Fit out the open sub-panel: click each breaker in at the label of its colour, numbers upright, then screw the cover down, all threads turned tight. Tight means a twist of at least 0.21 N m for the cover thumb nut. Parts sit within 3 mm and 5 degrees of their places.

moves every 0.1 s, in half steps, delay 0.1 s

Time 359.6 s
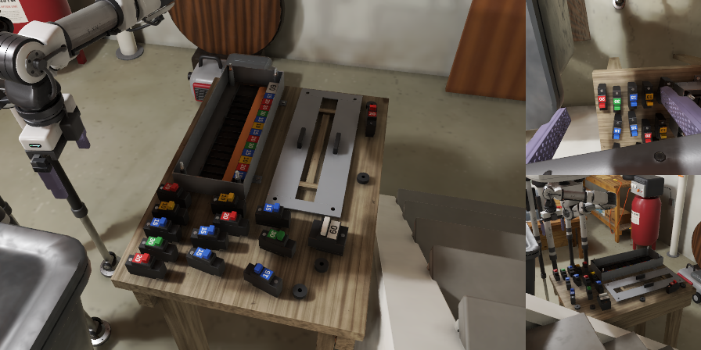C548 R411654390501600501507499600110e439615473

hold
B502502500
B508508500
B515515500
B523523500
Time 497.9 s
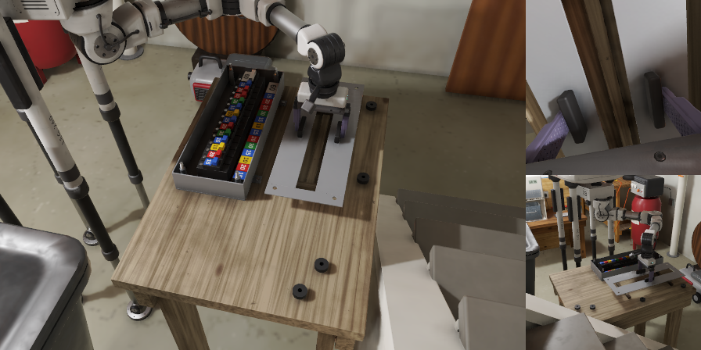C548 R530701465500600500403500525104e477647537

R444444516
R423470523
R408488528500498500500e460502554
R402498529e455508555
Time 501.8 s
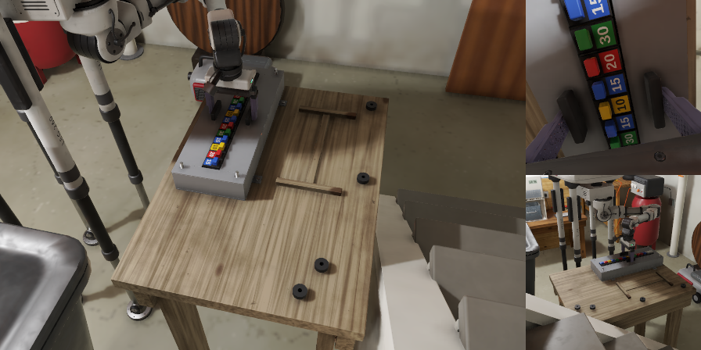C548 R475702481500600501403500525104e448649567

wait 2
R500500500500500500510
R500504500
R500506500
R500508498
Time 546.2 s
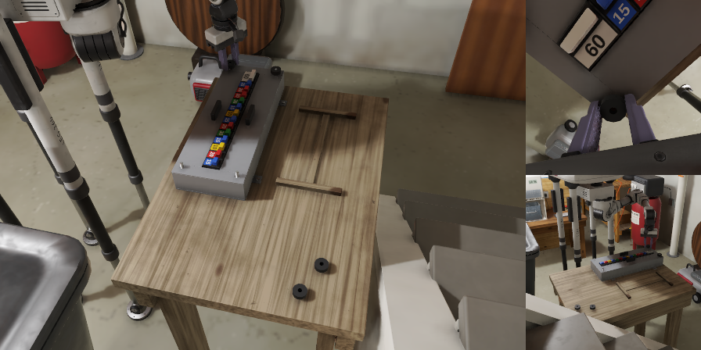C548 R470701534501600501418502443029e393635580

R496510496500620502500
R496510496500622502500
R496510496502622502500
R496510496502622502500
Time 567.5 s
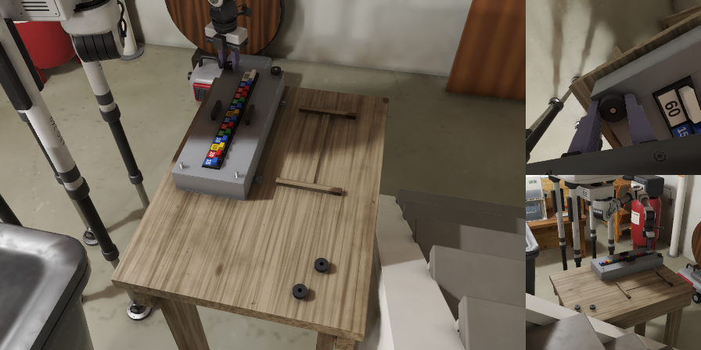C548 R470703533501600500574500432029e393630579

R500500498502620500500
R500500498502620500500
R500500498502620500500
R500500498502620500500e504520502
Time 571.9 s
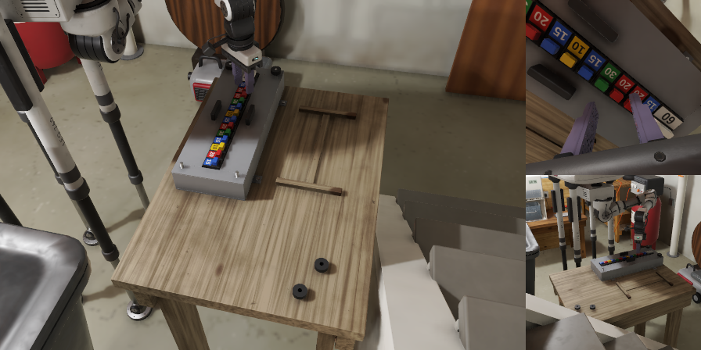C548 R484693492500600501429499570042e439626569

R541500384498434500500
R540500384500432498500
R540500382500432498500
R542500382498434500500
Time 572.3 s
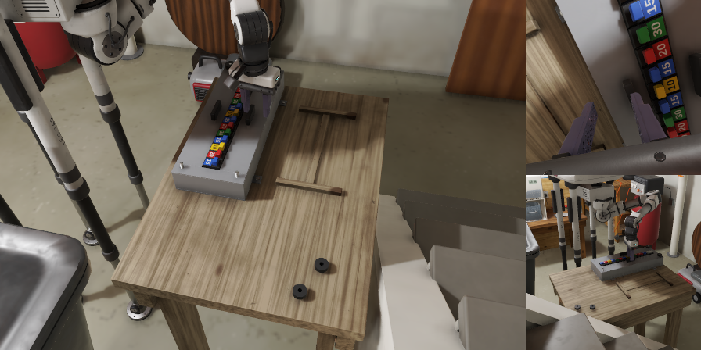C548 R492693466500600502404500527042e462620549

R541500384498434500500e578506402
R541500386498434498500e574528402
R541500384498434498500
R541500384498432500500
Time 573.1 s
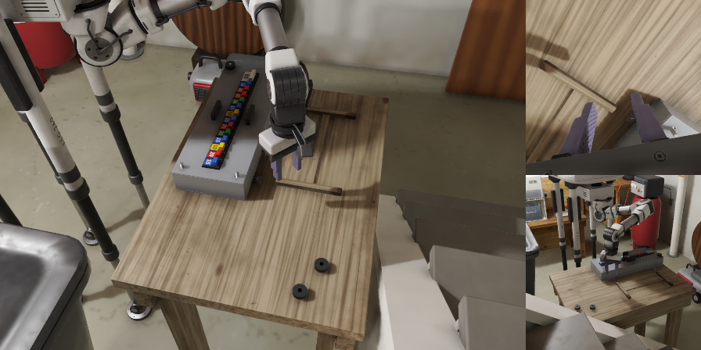C548 R509693418500600501421501439043e484622507

R541500386498434500500
R543498384498434500500
R543502386498434498500
R541508390500436498500
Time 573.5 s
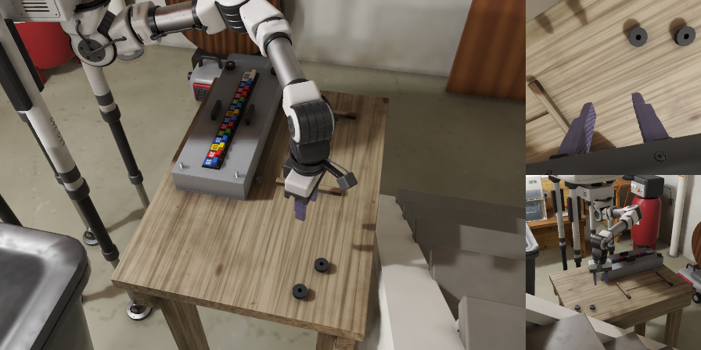C548 R518693390500600501465501406045e485627473

R535522405500446498500
R523552444498466498500
R514568480498484498500
R508556499
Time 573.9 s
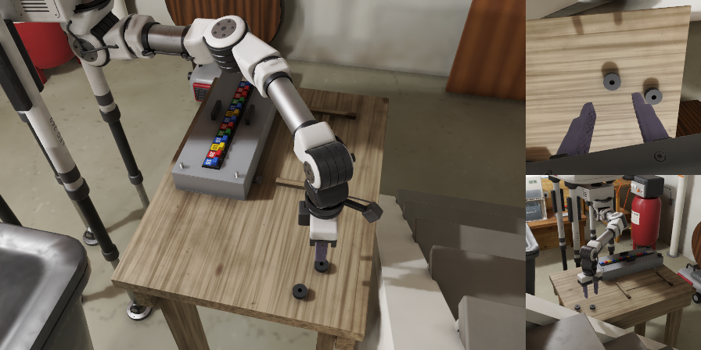C548 R523703376500600501493501400045e481636455

R504534500
R502514502
hold
hold
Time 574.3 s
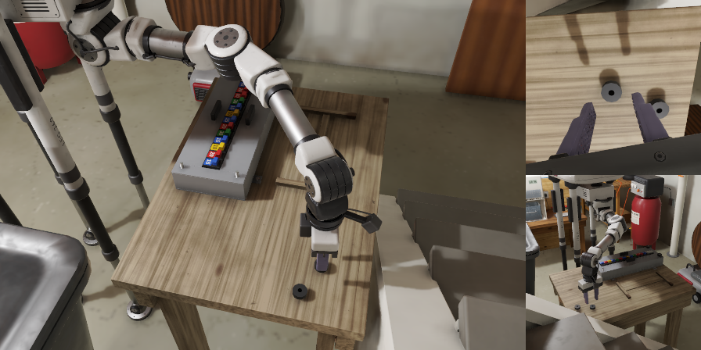C548 R523707376500600501493501400045e481638454

hold
R500514500
R500530502
R502548502
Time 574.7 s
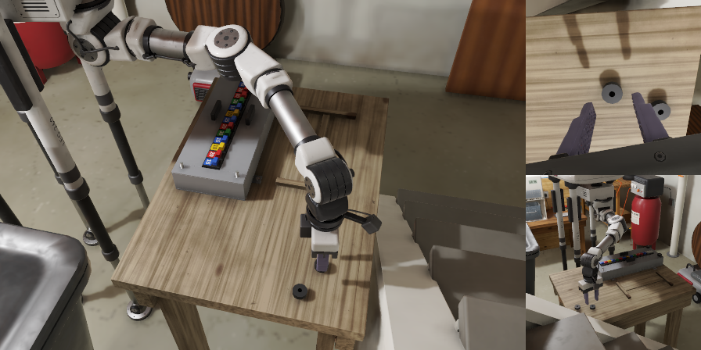C548 R523709376500600501493501400045e481638455

R502554502500500500479
R500542500
R500522500
hold
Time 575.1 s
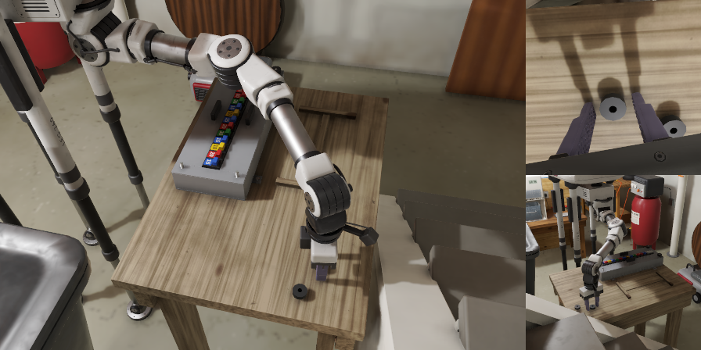C548 R524718376500600501493501400041e482644454

hold
hold
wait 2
R500488500
R500470500
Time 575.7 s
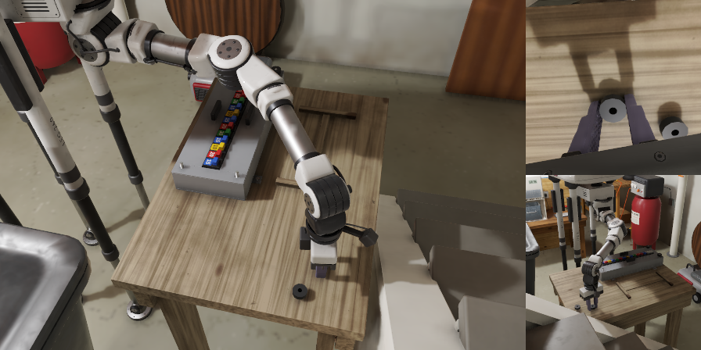C548 R524719376500600501493501400028e482644454

R500442500
R498418502500498500500
R488402513500492500500
R475404527500482500500
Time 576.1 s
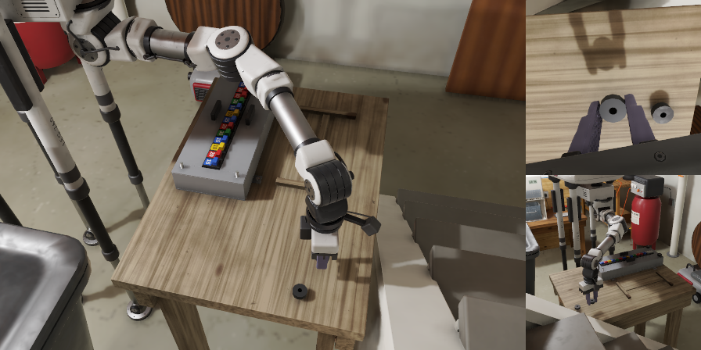C548 R523707376501600500493500400028e482638456

R451438557500462502500
R430478583500444502500
R419500595500436502500
R414504597502434502500e503466611
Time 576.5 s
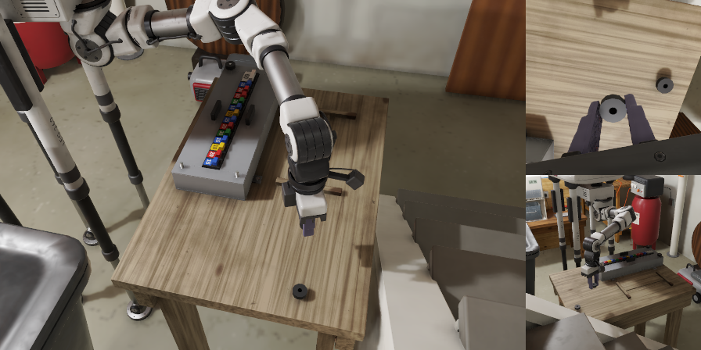C548 R512694390502600500526500403028e484621479

R414504597502434504500e506496609
R417502595500434504500e500502607
R419502593500436502500e496512602
R421500590500438502500e487502595
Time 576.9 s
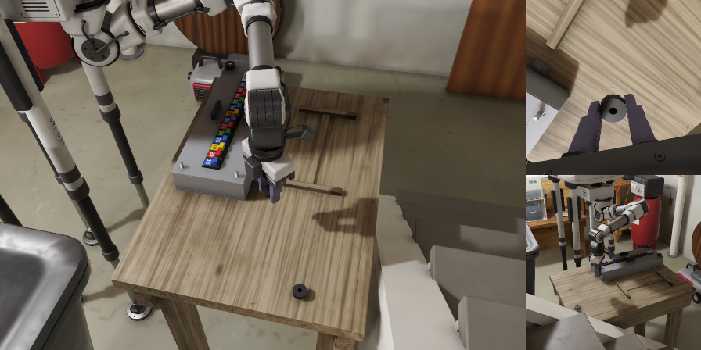C548 R496694409501600500564500423028e485620497

R433502579500446502500
R445502562502458502500
R465510538502474502500
R484514518500486500500
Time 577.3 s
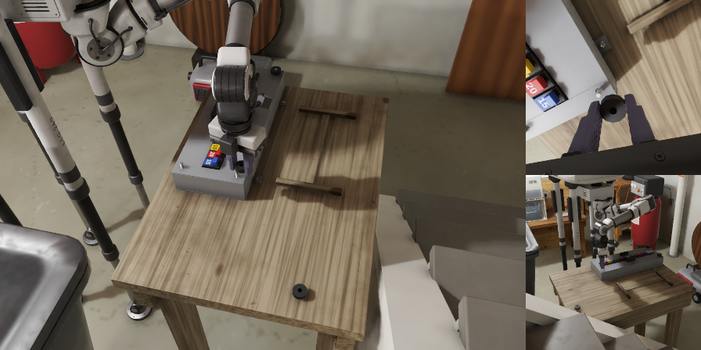C548 R481694426501600500589499454028e481617514

R493512505
hold
hold
hold
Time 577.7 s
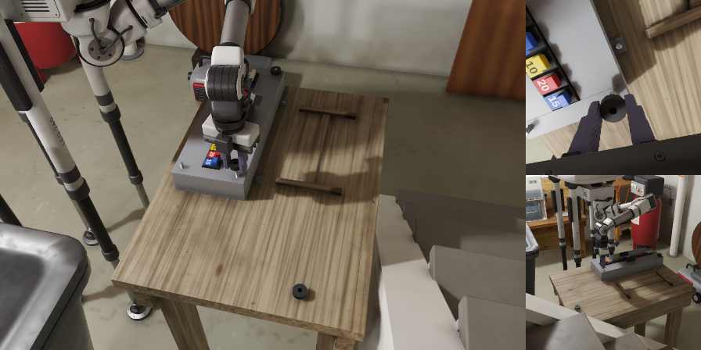C548 R479696428501600500591499459028e480617516

R500506500500496500500
R500514498500492500500
R500516498500492500500
R500516498500494500500
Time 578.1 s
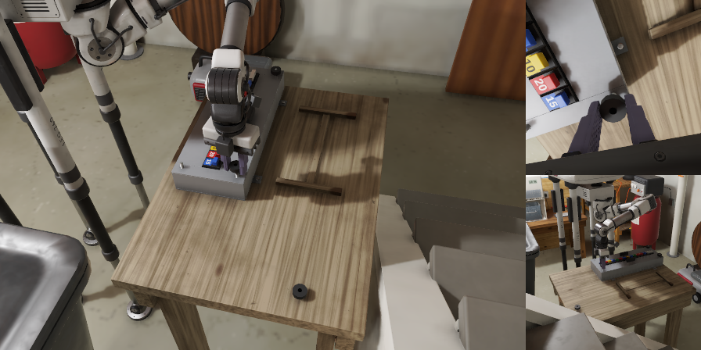C548 R479698428501600501593500463028e481618515

R500514500
R500512500
hold
hold
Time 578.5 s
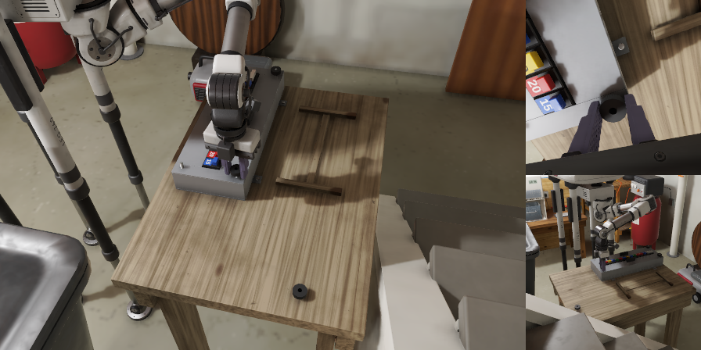C548 R479701428501600501593499464028e481618514

hold
R498504500
R498508500
R498510500
R498510500500508502500
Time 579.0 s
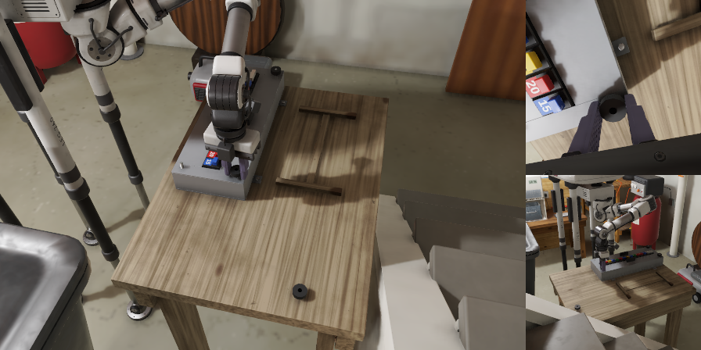C548 R479701428501600501593499464028e481619514

R496510500500550502500
R496510500502594502500
R496510502502616502500
R496510502500620502500
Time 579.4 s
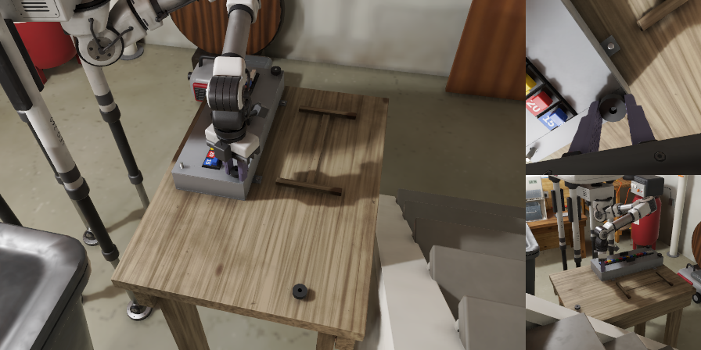C548 R479702428501600501575500434028e482621515

R498508502500620500500
R498508500500620500500
R498508500500620500500e507534507
R498508500500620502500
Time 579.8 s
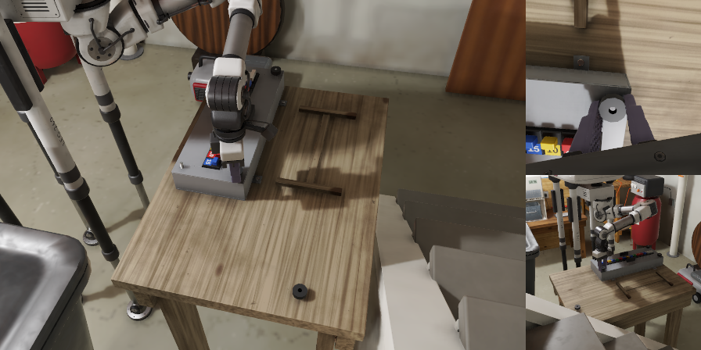C548 R479702428501600501496501400027e483626516

R498508498502622502500
R498508498500622500500
R498508498500620502500
R498508498500620502500
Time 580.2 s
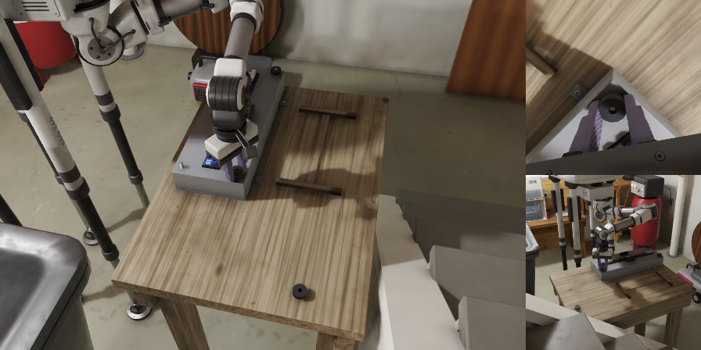C548 R479702429501600501414501450027e484632517

R496508496500622502500
R496508496500622502500
R496508496500622502500
R494508495500620502500
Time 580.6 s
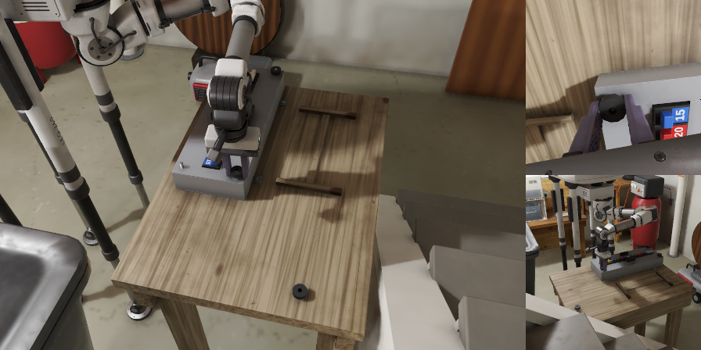C548 R479702429501600501403501525027e484634518

R494508495502620502500
R493508495502622502500
R493508495500622502500
R492508497500622504500e502522498
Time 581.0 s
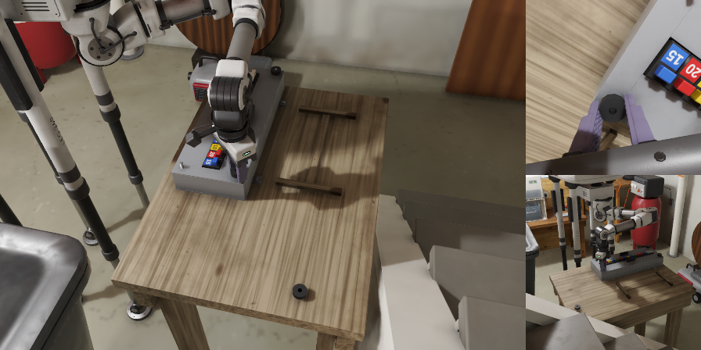C548 R480702428502600501459500591027e485636517

R492508497502622504500e504526500
R492508497502620502500
R492508499502620502500
R492508499502622502500
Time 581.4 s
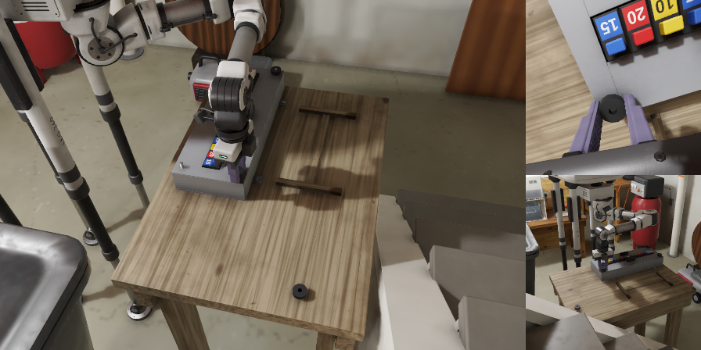C548 R480702428501600500555499584027e485640517

R492508499502622502500
R492508501502614502510
R494508501502578502509
R494508501500540502500
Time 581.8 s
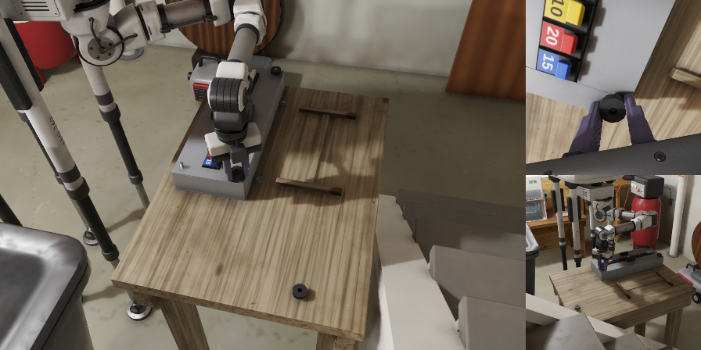C548 R479702427501600500597499522027e485641517

R498504500500516500500
hold
hold
hold
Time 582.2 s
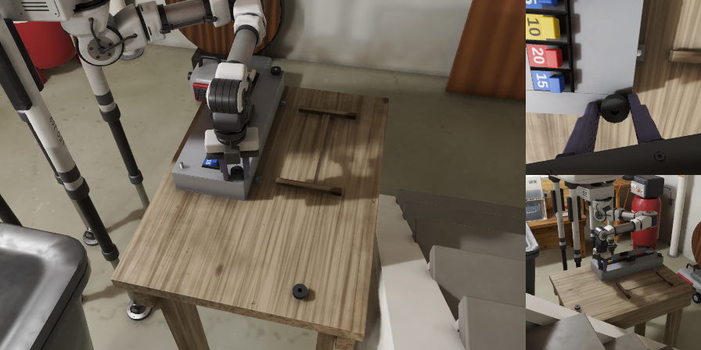C548 R479703427501600500600499504036e486642517

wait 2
R500498504500450500500
R500494504500402500500
R500494502500384500500
R500496500500382500500e500496500
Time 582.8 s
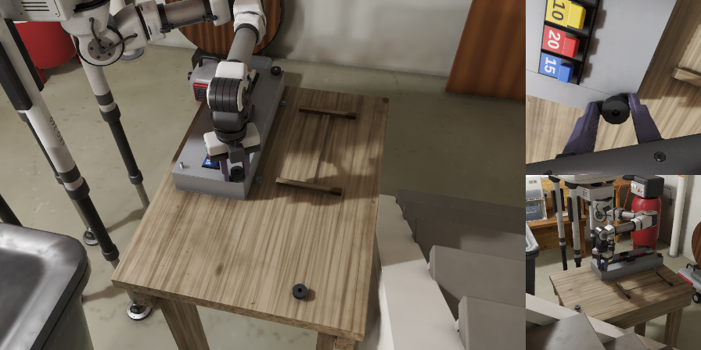C548 R479702428500600500587499549036e485640517

R500500500500380500500
R500500500500380500500
R500500500500382500500
R500500500500382500500
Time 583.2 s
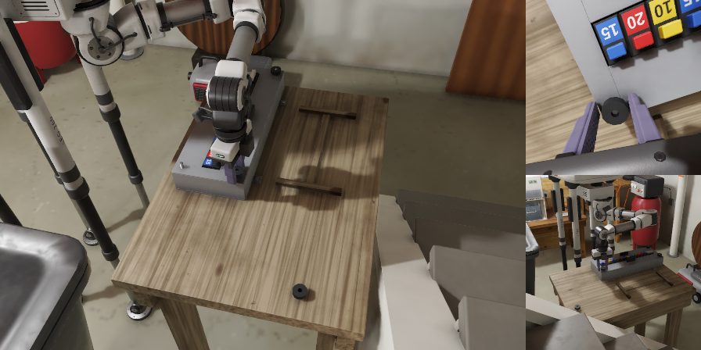C548 R479702428501600501527499596036e485639517

R500500500500382500500
R500500500500382500500
R500500500500382500500
R500500500500380500500
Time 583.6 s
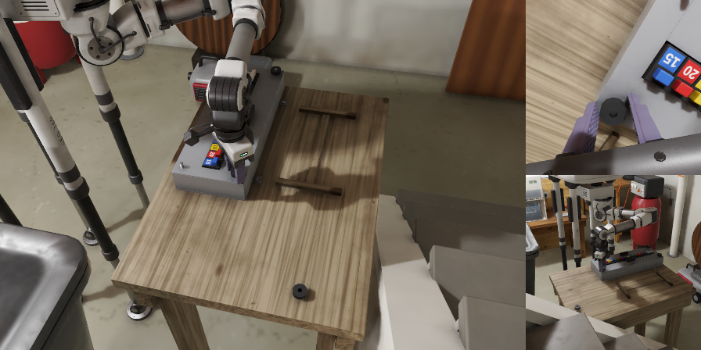C548 R479702428500600501442499582036e485636517

R500500500498380500500
R500500500498382498500
R500500500500382500500
R500500500500382500500
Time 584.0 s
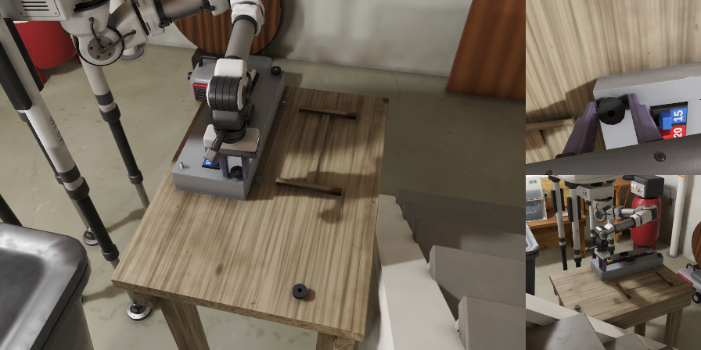C548 R479702428501600500400501506036e484632517

R500500500500382500500
R500500500500382500500e496486498
R500500500500380500500
R500500500500380500500
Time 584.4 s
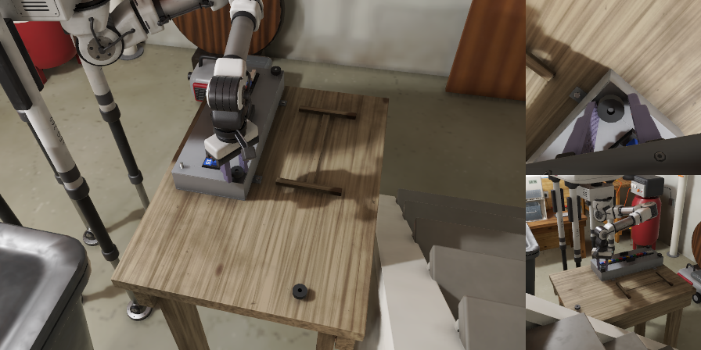C548 R479702428500600501432501427036e484628516

R500500500500382500500
R500500500500382500487
R500500500500382500500e495478493
R500500500500398498500
